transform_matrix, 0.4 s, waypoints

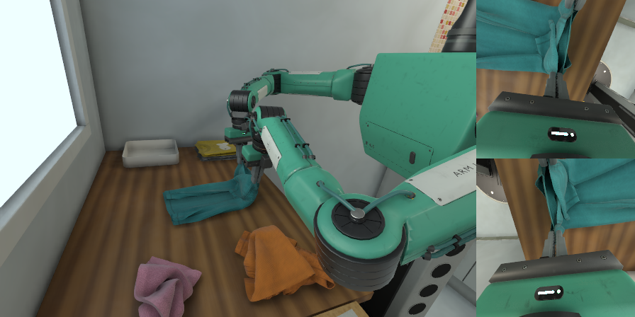R 507 -224 886, -7 6 -100, 95 32 -5, 4. L 477 -103 878, 2 -21 -98, -96 -28 4, 3. Base. Camera 642 512 1227, -15 -90 -41, -99 13 8
right matrix: -0.314 0.947 -0.070 0.507 0.946 0.319 0.061 -0.224 0.080 -0.047 -0.996 0.886; gripper: 0.004
left matrix: 0.283 -0.959 0.020 0.477 -0.937 -0.281 -0.207 -0.103 0.204 0.040 -0.978 0.878; gripper: 0.003
base: 0.000 0.000 0.000

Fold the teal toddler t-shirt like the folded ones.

right matrix: -0.312 0.944 -0.111 0.558 0.947 0.318 0.047 -0.208 0.080 -0.090 -0.993 0.908; gripper: 0.001
left matrix: 0.297 -0.955 -0.018 0.520 -0.932 -0.286 -0.222 -0.090 0.206 0.083 -0.975 0.898; gripper: 0.002
